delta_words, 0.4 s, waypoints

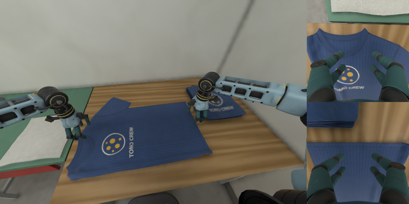R 230 483 373, 0 100 -1, 16 -1 -99, 61, tips 19 -38 131, 19 39 131, -19 38 131, -19 -39 131. L -351 484 279, 1 100 -1, -16 1 99, 61, tips 18 39 131, 19 -39 131, -19 -38 131, -19 38 131. Base. Camera 576, 0 71 70, 100 0 0

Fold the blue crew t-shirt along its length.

R left 15 down 44 away 81 tipaway 1 ccw 1 open 1t500500500i500500500m500500500r500500500 L left 11 down 43 away 74 ccw 1 open 1t500501500i500500500m500500500r500500500 B500500500
